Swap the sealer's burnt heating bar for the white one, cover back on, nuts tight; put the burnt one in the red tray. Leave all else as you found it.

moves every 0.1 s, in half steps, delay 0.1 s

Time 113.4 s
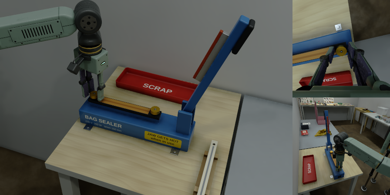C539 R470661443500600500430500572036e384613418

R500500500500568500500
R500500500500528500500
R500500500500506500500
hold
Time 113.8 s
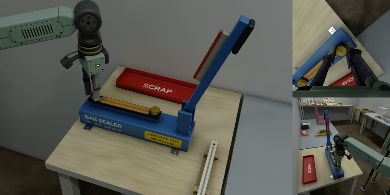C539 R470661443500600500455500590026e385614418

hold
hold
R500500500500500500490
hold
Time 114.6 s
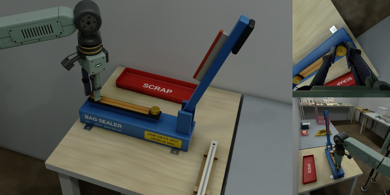C539 R470661443500600500430500571026e384613418

R500500500500386500500
R500500500500388500500
R500500500500386500500
R500500500500388500500
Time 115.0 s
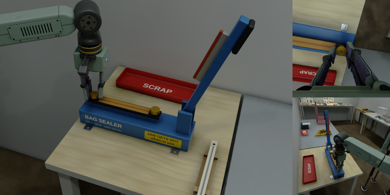C539 R470661443500600500400500497026e384609417

R500500500500388500500
R500500500500386500500
R500500500500386500500
R500500500500386500500
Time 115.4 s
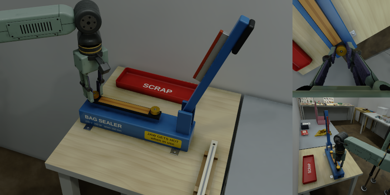C539 R470661443500600500433500426026e384606417

R502500501500384500500
R502500501500384500500
R502500501500384500500
R502500501500386500500
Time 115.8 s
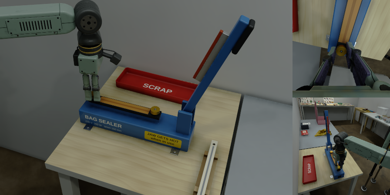C539 R470661443500600500510500401026e384601415

R502500501500388500500
R502500501501386498500
R502500501501386498500
R502500501501386498500
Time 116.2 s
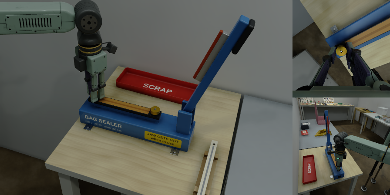C539 R470661443500600500579500439026e385595414

R502500501500386500500e501494498
R502500501500386500500e498510503
R502498501500386500500
R502498501501386498500e500500500
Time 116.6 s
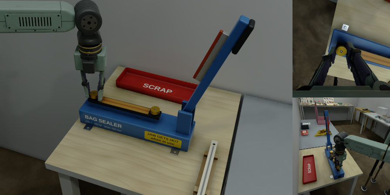C539 R470661443500600500599500517026e385594414

R502498501501388498500e499506502
R502498501500386500500
R502498501500384500500e498498499
R502498501501388498500e499506502
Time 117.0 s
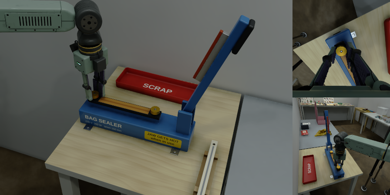C539 R470661443500600500554500584026e385594414

R502498501501396498500
R502498501500432500500
R502498501500472500510
hold
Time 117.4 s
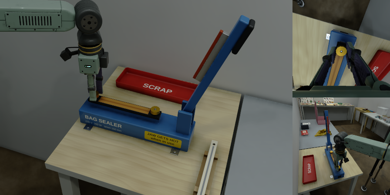C539 R470661443500600500506500600027e385593413

hold
R499502502500500500500
hold
hold
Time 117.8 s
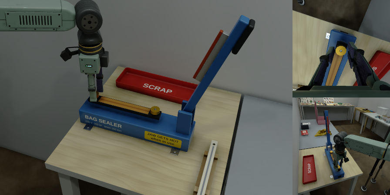C539 R470661443500600500506500600036e385593413

hold
R500500497500546500500
R500500497500592500500
R500500500500612500500
R500500503500614500500
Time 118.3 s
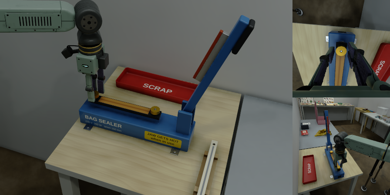C539 R470661443500600500546500589036e385596414

R500500500500614500500e494532508
R500500500501616498500
R500500500500616500500
R500500500502614501500
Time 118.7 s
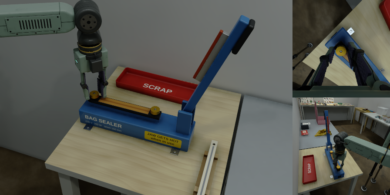C539 R470661443501600500596499527036e384602416

R500500500502616501500
R500500500500616500500
R500500500500616500500
R500500500500614500500
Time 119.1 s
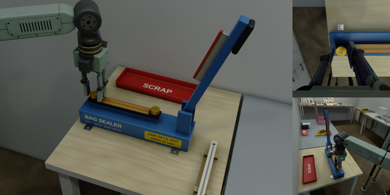C539 R470661443500600500585500447036e384606417

R500500500500616500500e499526504
R500500500500614500500
R500502500500612500500
R500500500500612500500
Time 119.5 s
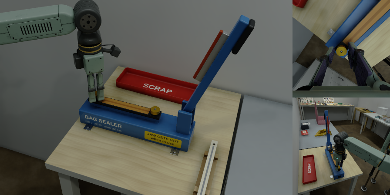C539 R470661443500600500517500402036e384610418

R500500500500614500500
R500500500500616500500
R500500500500616500500
R501500498500614500500
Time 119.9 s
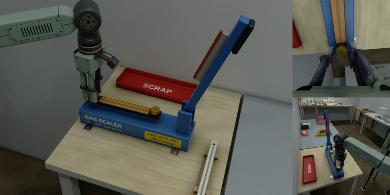C539 R470661443500600500439500421036e384613418

R501500498500612500500
R500500500500614500500
R500500500500614500500e497490498
R500500500500614500500
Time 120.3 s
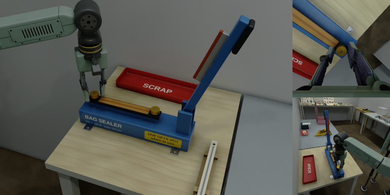C539 R470661443500600499400500490036e385614418

R500500500502614501500
R502500501500614500500
R500500500500612500500
R500500500500608500483
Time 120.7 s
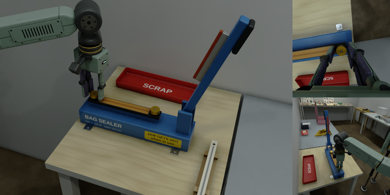C539 R470661443500600500425500567036e385615418

R500500500500570500500
R500500500500528500500
hold
hold
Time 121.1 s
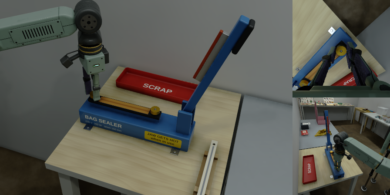C539 R470661443500600500460500591027e385615418

hold
hold
R500500500500454500490
R500500500500408500500
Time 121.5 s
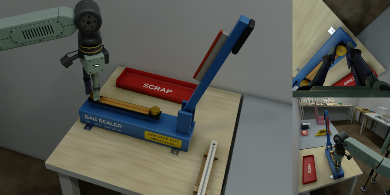C539 R470661443500600500457500590026e385615418

R500500500500388500500
R500500500500386500500
R500500500500384500500
R500500500500386500500
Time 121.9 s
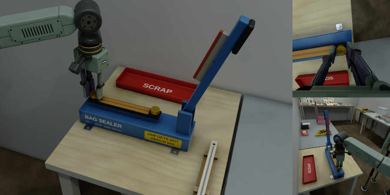C539 R470661443500600500405500531026e385612418

R500500500500388500500
R500500500500386500500
R500500500500386500500
R501500498500386500500
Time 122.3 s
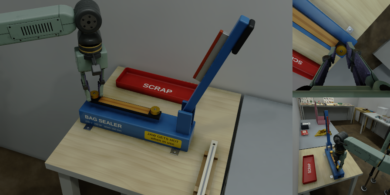C539 R470661443500600500413500451026e384608417

R503500500500386500500
R503500500500388500500
R502500501500386500500
R502500501501386498500
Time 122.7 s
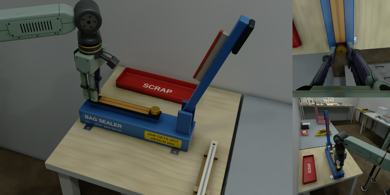C539 R470661443499600500476500403026e384604416

R502500501501386498500
R502500501501384498500e502484497
R502500501500384500500
R503500502500384500500
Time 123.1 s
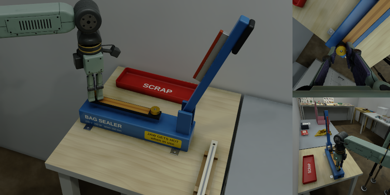C539 R470661443500600500555500416026e384600415

R503500502500384500500
R503500502501384498500
R502500501503386500500
R502500501502386501500e502488497
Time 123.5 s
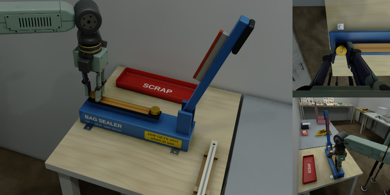C539 R470661443500600499599500485026e385594414

R500500503500386500500e499504502
R500500503500384500500
R500500503500386500500e500500500
R500500503500384500500e499506502
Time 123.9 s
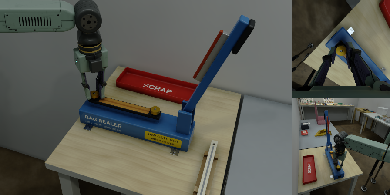C539 R470661443500600500578500562026e385594414

R500500503500386500500
R500500503500394500500
R499500502500430500500
R499500502500470500510
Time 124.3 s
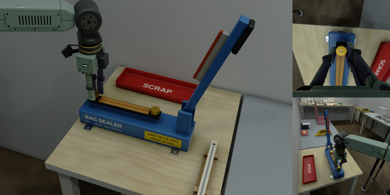C539 R470661443500600500513500599026e385591413

R499500502500492500509
hold
hold
hold
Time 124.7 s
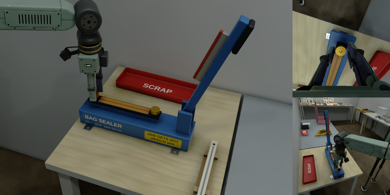C539 R470661443500600500506500600035e385591413

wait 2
R501500498500546500500e498518506
R501500498500592500500
R500500500502612501500
R499500502502612501500
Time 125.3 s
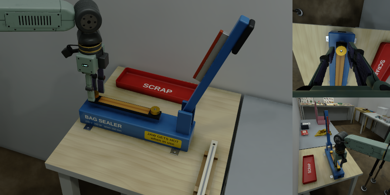C539 R470661443500600500546500589035e385595414

R500500500500614500500
R500500500500614500500
R500500500500614500500
R500500500500614500500
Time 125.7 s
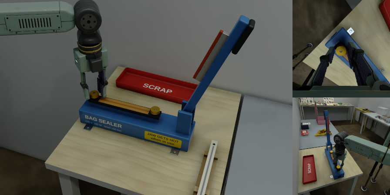C539 R470661443500600500596500527035e384600415

R502500501500614500500e500530507
R500502500500614500500
R500500500500612500500
R500500500502616501500
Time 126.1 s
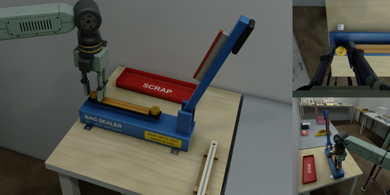C539 R470661443500600499585499448035e384606417

R500500500500616500500
R500500500500612500500
R500500500500614500500
R500500500500616500500
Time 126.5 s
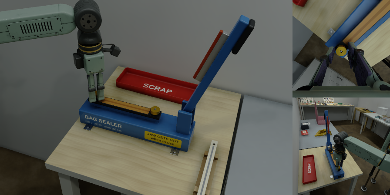C539 R470660443500600500519500402035e384609417

R500500500500614500500
R500500500500616500500
R500500500500616500500
R500500500500612500500
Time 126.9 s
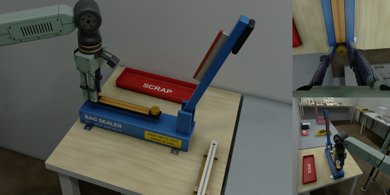C539 R470660443500600500441500420035e384612418

R500500500500614500500
R501500498500612500500e500520503
R500500500500612500500e500500500
R500502500500614500500e500480497
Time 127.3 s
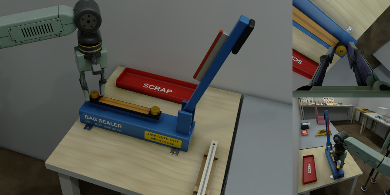C539 R470660443500600500401500488035e385614418

R500500500502616501500
R500500500500614500500
R500500500500614500500
R502500501500606500484
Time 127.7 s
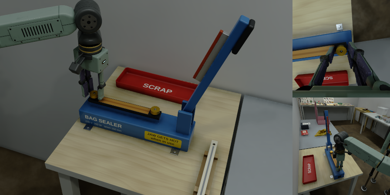C539 R470661443500600500424500565035e385613418

R500500500500570500500
R500500500500526500500
hold
R500500500500500500500
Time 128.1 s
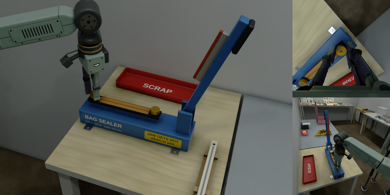C539 R470661443500600500457500590027e385614418

hold
hold
R500500500500500500490
hold
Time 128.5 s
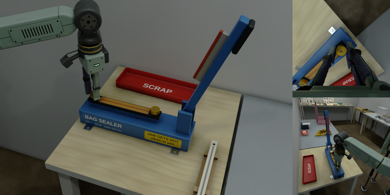C539 R470661443500600500457500590026e385614418

hold
R500500500500454500500
R500500500500408500500
R500500500500386500500
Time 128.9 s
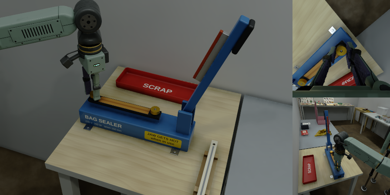C539 R470661443500600500438500579026e385613418

R500500500500390500500
R500500500500388500500
R500500500500384500500
R500500500500384500500e497490498
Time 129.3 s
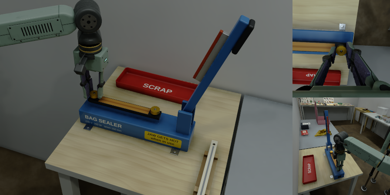C539 R470661443500600500400500509026e384610417

R500500500500386500500
R500500500500384500500
R500500500500386500500
R501500498500388500500
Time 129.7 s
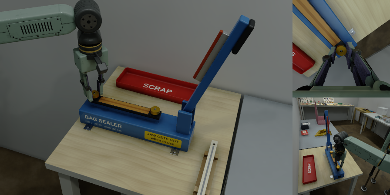C539 R470660443500600500426500433026e384607417

R503500500500388500500
R503500500500388500500
R502500501501384498500
R502500501501386498500
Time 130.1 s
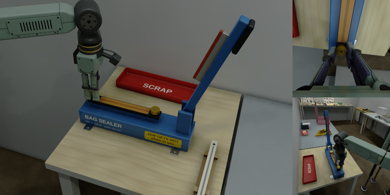C539 R470660443499600500498500400026e384602416

R502498501501386498500
R502498501500388500500
R502498501500388500500
R502498501501386498500
